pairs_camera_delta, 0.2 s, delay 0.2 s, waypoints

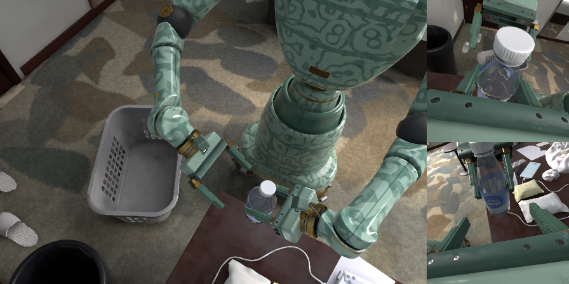R 45 99 758, 71 69 17, -56 69 -45, 110. L 102 131 736, -74 -19 64, 56 -70 44, 60. Camera 1551, 1 -53 -85

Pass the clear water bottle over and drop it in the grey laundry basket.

R: position x=+3 y=+4 z=+1 rotation rx=+0.0 ry=+0.1 rz=+0.4 | L: position x=-1 y=-1 z=-1 grip=-10
